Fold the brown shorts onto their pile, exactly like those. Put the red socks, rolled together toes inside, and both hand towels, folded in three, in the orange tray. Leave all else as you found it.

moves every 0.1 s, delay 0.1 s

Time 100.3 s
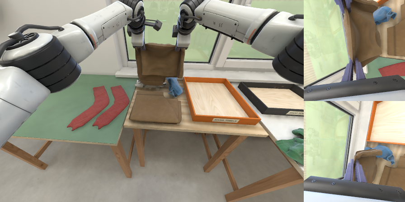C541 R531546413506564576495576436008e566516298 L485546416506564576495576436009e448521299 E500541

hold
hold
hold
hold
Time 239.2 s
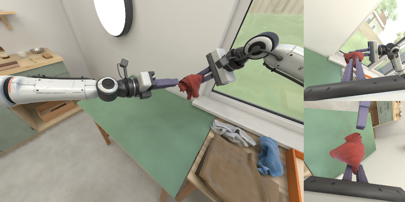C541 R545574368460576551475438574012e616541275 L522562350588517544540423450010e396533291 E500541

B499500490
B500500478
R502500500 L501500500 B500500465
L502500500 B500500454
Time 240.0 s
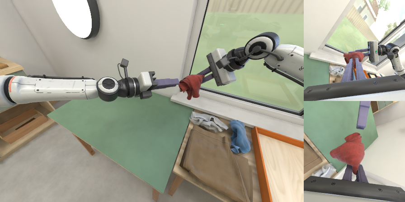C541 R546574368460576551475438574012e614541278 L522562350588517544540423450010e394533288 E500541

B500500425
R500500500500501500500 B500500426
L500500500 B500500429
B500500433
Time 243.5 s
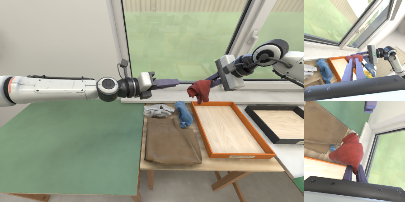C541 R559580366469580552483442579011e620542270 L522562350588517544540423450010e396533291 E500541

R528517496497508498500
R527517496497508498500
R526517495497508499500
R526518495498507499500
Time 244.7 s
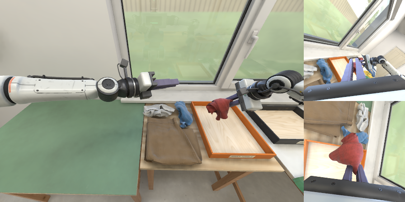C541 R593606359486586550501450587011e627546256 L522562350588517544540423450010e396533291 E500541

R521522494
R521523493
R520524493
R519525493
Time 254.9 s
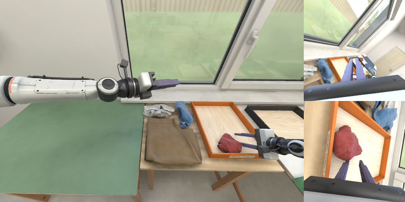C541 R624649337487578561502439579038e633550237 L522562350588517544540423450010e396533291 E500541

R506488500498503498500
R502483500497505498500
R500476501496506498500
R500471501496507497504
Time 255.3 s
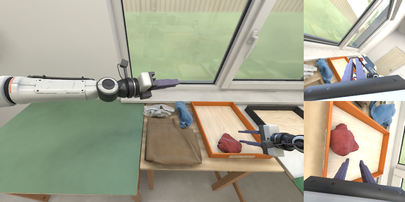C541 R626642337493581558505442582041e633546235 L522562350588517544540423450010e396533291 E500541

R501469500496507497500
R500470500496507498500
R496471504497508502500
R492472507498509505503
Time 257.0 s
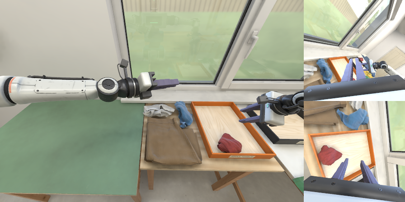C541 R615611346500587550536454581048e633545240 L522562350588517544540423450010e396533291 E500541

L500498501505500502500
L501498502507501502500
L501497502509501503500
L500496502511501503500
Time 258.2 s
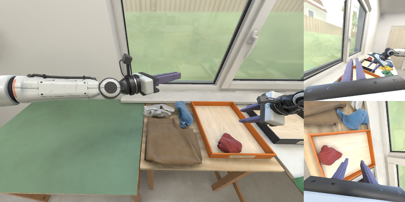C541 R615611346500587550536454581048e633545240 L524554353588505546546479414010e397534292 E500541

L504485497530502508500e501503501
L505484495532502509500e501503501
L506484494534503509500e504501502
L507483491536503508500e504500502
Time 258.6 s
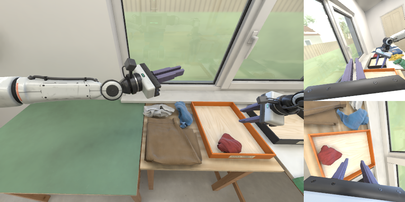C541 R615611346500587550536454581048e633544240 L526546351590494543542534416010e398534293 E500541

L507483488537503508500e501502501
L508484484539503508500
L509486481540503508500
L509488477541503508500
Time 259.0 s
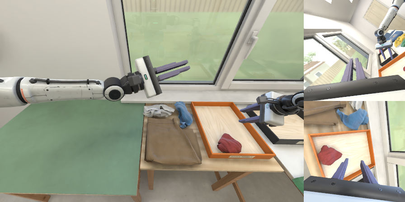C541 R615611346500587550536454581048e633544240 L530540344593483532531580450010e399535293 E500541

L509489474543503507500e502501501
L509492471544504507500e504503502
L508496470545505506500e504502502
L507500467546506505500e504501502
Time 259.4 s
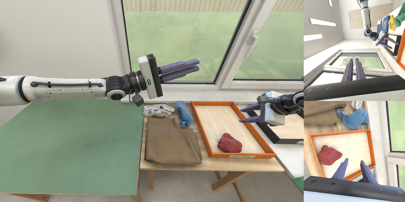C541 R615610346500587550536454581048e633544240 L533535332597478513521597511010e401535294 E500541

L507506465546506505500e503503502
L506510464547507504500e503502502
L504516463548508504500e504500502
L503523465548508504500e504501502
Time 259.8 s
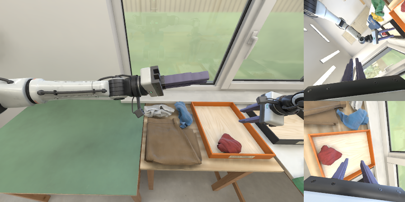C541 R615611346500587550536454581048e633544240 L536540318598483491519573566010e402537295 E500541

L501527467547510503500e504501502
L497531469547512502500e504500502
L495537473547513502500e504501502
L493541477546514502500e504501502
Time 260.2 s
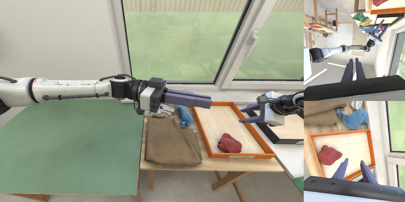C541 R615611346500587550536454581048e633544240 L535554302594504467533504594010e404538295 E500541

L491545483546515502500e504500502
L488547489545516503500e504500502
L485548495544517503500e504500502
L483548501543518504500e504500502
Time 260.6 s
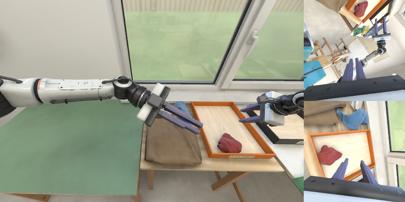C541 R615611346500587550536454581048e633544240 L531572297586530458552452571010e405538296 E500541

L481548507541519505500e504500502
L479546513540520505500e504500502
L477544519538521506500e504500502
L476541525537521508500e504500502
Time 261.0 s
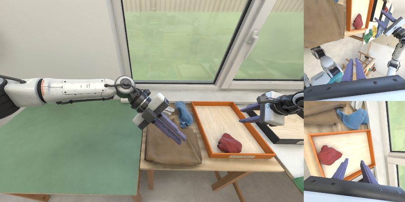C541 R615611346500587550536454581048e633544240 L522592301571561463568428513010e406539297 E500541

L476537529535521509500e504499502
L475532533533521509500e503499502
L475527536532520510500e503500502
L475522539531519511500e503501502
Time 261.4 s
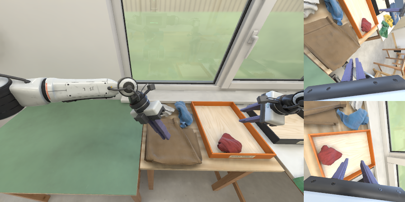C541 R615611346500587550536454581048e633544240 L511608315552584482571446455010e408539297 E500541

L476517540529519512500e503501502
L477512541527518512500e503500502
Re499500500 L478507541525517513500e503500501
Re500500499 L479503540523516513500e503501501
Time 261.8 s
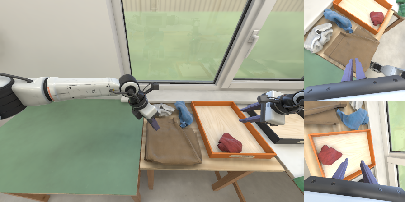C541 R615610346500587550536454581048e633544240 L499615335532594511556491418010e409540298 E500541

Re500500500 L480500539522514513500e503501501
L482496537520513513500e502501500
L483493535519512513500e503500501
L485491532518511513500e502501500
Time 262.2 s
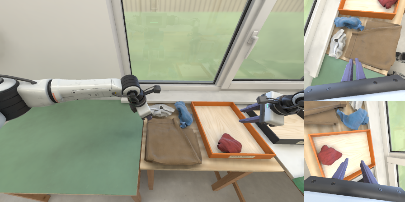C541 R615611346500587550536454581048e633544240 L491614351518592535536527411010e411541298 E500541

Re500501499 L486490529516510512500e502502501
Re500500499 L488488527514508511500e502501501
L489489524512507511500e503500501
Re500497500 L491488521511506510500e502502502
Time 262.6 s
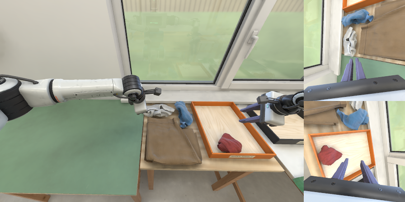C541 R615611346500587550536454581048e633544240 L486609362509586551519549415010e411541299 E500541

L491488519510505509500e500500500
L493490515509505507500
L495491512507504506500e501500500
L496491510506503505500e500501500
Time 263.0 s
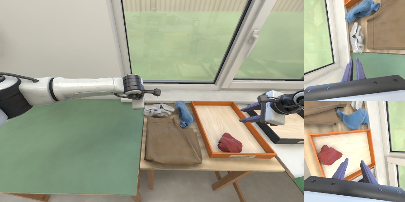C541 R615610346500587550536454581048e633544240 L483604370504578562505562422010e412540299 E500541

L496495508504502504500e500501500
Re499503500 L497497505503501503500e501502500
L499497503
hold
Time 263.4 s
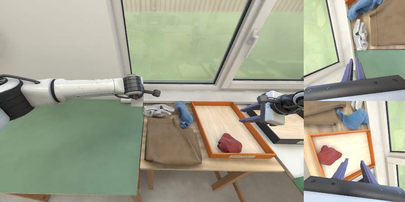C541 R615611346500587549536454581048e633545240 L481602373501574567499567426010e412542299 E500541

hold
hold
hold
R493499503501498499500 L500500500500501500500
R485499506502496499500 L500500501501502500504
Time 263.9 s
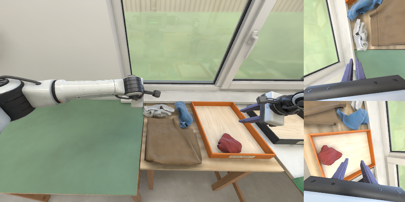C541 R615611346500587550536454581048e633545240 L481602373501574567499567426010e412542299 E500541

R477499509503495498500 L499501502501503500500
R471499511504493498500 L498503502500503500509
R463498514504491498500 L498503503501504500500
R457498516505489497497 L498503503501505500504
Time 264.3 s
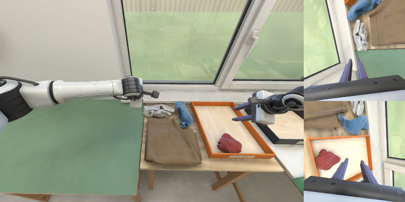C541 R603611351497584554526449582048e631548245 L481603374504574567496567426019e410542298 E500541

R455497517506489496500 L499503503501505500500
R455498517506489497500 L499503503501504500504
R455498517505488497500 L499503504501505500500
R455498517505488497500 L498503504501505500504
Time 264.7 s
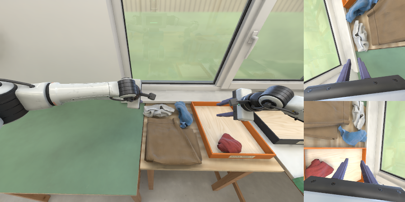C541 R586610357493580559511442580048e628551252 L480604375508573568491569428027e408543297 E500541

R455497518506489497497 L498503503501505500500
R455497518506489497496e485507525 L498503503501505500504
R455498517505489497500 L499503503501505500500
R456498516505489497500 L499503503501504500503
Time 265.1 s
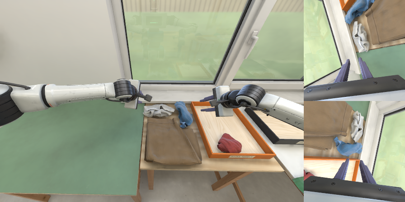C541 R566608365486576564494435576041e622556263 L480606376514572568485570430035e405544296 E500541

R461498514505490497500 L498503503501504500500
R468498513505492498500 L499502502500504500500
R475498510503493499500 L499501502500503500500
R483499506502495499500 L500501501
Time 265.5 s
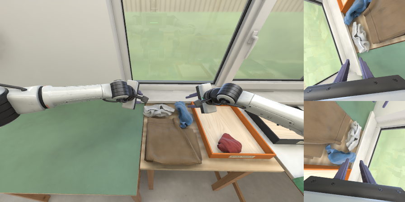C541 R548608372480572567480430569041e615559273 L479607378518571568481570432038e403544295 E500541

R491499503 L500501500
hold
hold
hold
hold
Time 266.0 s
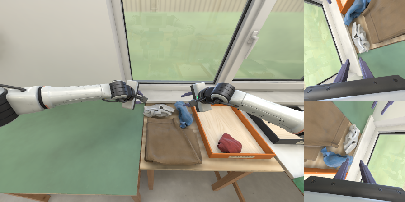C541 R544607373477571567477429567041e612560275 L479607378519571568480570432038e403544295 E500541

hold
L500500501
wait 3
R500502500 L500501500
R500507500e500506500 L500507500e499507499
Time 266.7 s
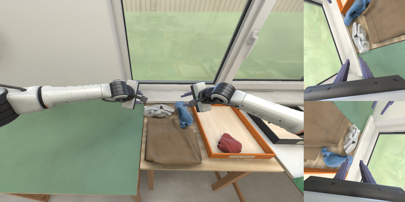C541 R544607373477571567477429567041e612560275 L479607378519571568480570432038e403544295 E500541

R500515500e500514500 L500516500e499515499
R500522500e500520500 L500522500e499520500
R500525500e500522500 L500525501e499522500
R500525500e500523500 L500524501e499523500
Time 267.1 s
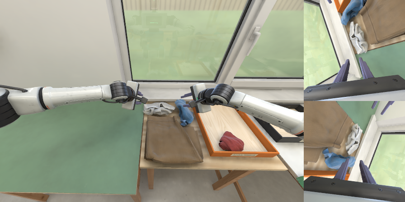C541 R544609373477571567477429567041e612559275 L479608378519571568480570432038e403544295 E500541

R500523500e500522500 L500522500e499523499
R500521500e500521500 L500521500e499521499
R500519500e500520500 L500520500e499520499
R500519500e500520500 L500519500e499519499
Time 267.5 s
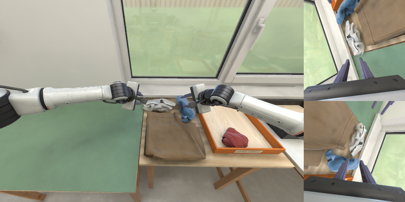C541 R544609373477571567477429567041e612559275 L479609378519571568480570432038e403544295 E500541

R500518500e500519500 L500518500e499518500
R500514500e501517500 L500514500e498516499
R500506500e501510500 L500507500
R500501500
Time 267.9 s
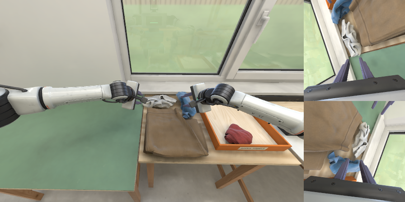C541 R544607373477571567477429567041e612559275 L479607378519571568480570432038e403544295 E500541

hold
hold
L500501500
R500501500500500500497
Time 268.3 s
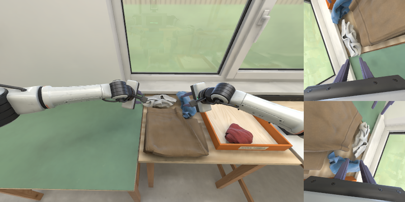C541 R544607373477571567477429567041e612559275 L479607378519571568480570432038e403544295 E500541

R499502502500499500500 L501501501501501499500
R498504505500499500496 L502503503502503499500
R497506507500498500500 L503506505502504499500
R496509509501497500497 L504508507503504498497
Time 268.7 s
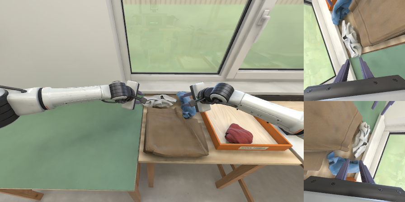C541 R543609375476571567476429567037e612560276 L480608379522569569479572434038e402545295 E500541

R495511512501497500500 L506509509504505498500
R494513515500497500500 L507511510505507498494
R493513516500496501500 L508511511505507498500
R494513516501496501496 L508511511505507498500
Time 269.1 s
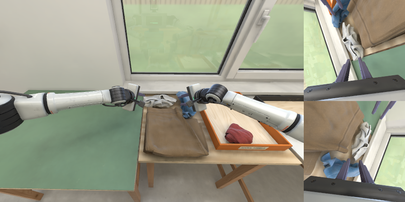C541 R540614381472570565472429565034e607562279 L483613384531564571475577441032e403550294 E500541

R495512513501497500500 L508510509505507497500
R495510511501497500500 L506509508504506498500
R497508509 L504506506503504499500
R498506506500498500500 L503504504503503499497
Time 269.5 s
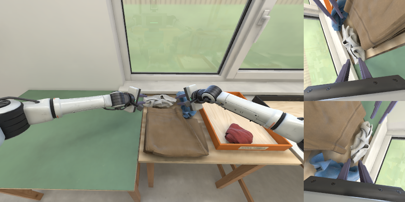C541 R539619386469569565470428563030e604564282 L485616387538559571472581448032e404554294 E500541

R498503503 L501503503
hold
R500500500
hold
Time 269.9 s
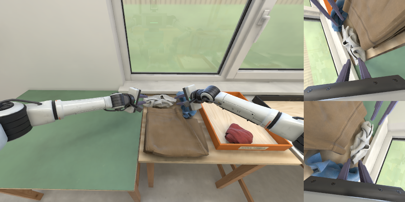C541 R538620388468570564469428562030e602564283 L486618388540557572472582450029e404556294 E500541

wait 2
L501500500499499498500
R500501501 L501500500498497496500
L501500500497496494500
R500501501 L501500501496495493500
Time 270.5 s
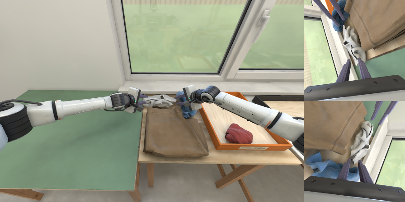C541 R538620388468570565469428562030e602564283 L486617388540557572476582448029e404556294 E500541

R500501501 L502500502495493491500
R499502502 L503500502494492490500
R499503502 L503500502494491490500
R499503502 L503501502494491490500
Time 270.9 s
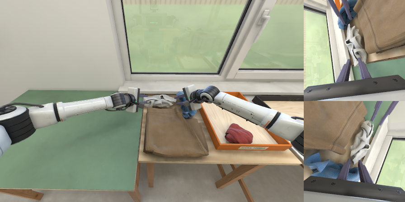C541 R538621388468570565469428562030e601565283 L487617389540557571495579440029e405560293 E500541

R499503502 L503500503494492489500
R499503503 L503500504494492489500
R499503503500501501500 L503500504495492490500e505505501
R499503503 L503500504495492491500
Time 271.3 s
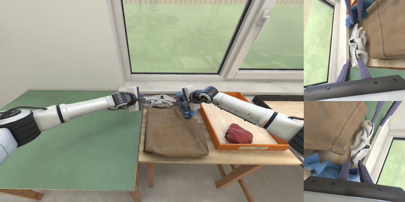C541 R537622389468570564469428562030e600565284 L488617390541557571513574434029e407562293 E500541

R499503503500500500500 L503501504497495494500
R498503503 L504502504
R498504504 L504503505
R498504504 L503504506
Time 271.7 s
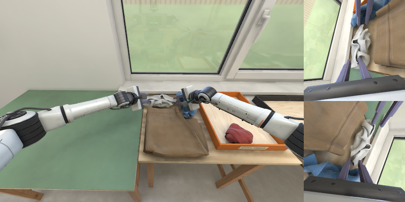C541 R537623391468569565470428563030e599566285 L490618392540557572525569432029e409564293 E500541

R498505504 L503506507
R497506505 L504506507
R498506505 L504506507
R498504504 L503505506
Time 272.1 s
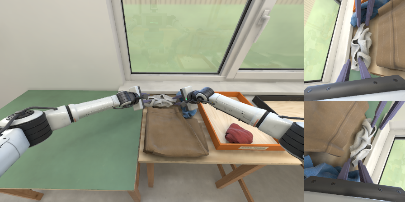C541 R536626393468570564470428563030e595567286 L492620395540557572524569432029e414564295 E500541

R499503503 L502504504
R498502502 L502504503
hold
hold
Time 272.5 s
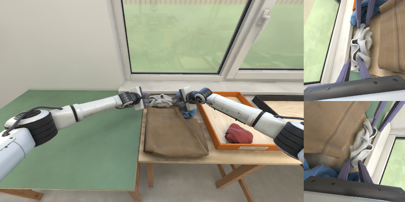C541 R535627394468569565470428563030e594567287 L493622397540557572524569432029e416565295 E500541

hold
L500499501
R500500501500500500497 L501498501
L502496501
R500500501500500500495 L503495501
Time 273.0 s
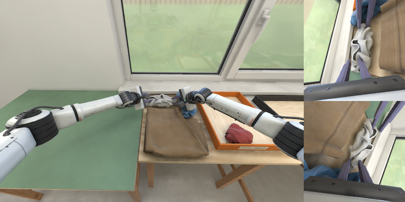C541 R535627394468569565470428563030e594567287 L493622397540557572524569432029e416564296 E500541

R500500501 L503495501
R499500501500500500497 L503495501
R499500501 L503496502
R500500501500500500497 L503497502
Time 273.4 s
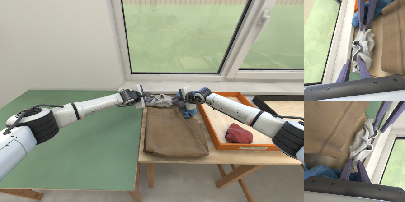C541 R535627395468569565470428563022e593567287 L494619398540557572524569432029e417563296 E500541

R500500501 L503498502500500501500
R499500501500500500497 L502499503
R500500501 L502500504
R500500501 L502501504
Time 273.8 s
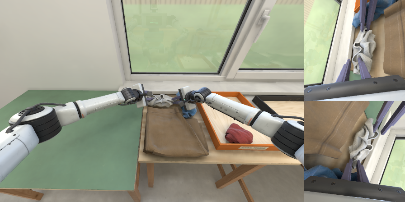C541 R534627395468569565470428563016e593567288 L495619399540557572524569432029e418563297 E500541

R500500501 L503502503
R499499501500500500497 L503503503
R499499501 L502503503
L501503503
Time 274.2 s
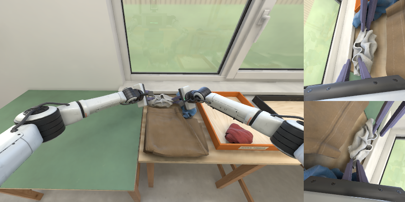C541 R534627396468570565470428563013e592567288 L496620401540557572524569432029e422563298 E500541

R500500501 L502503503
L501503502
L500502501
hold
